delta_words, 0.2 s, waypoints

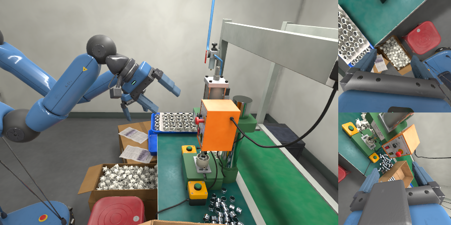R -3 241 546, 76 64 4, 62 -72 -31, 94. L -142 468 877, 26 97 -1, -70 18 -69, 94. Camera 1436, 2 46 89, 100 -4 0

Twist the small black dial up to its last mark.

R down 14 L down 13
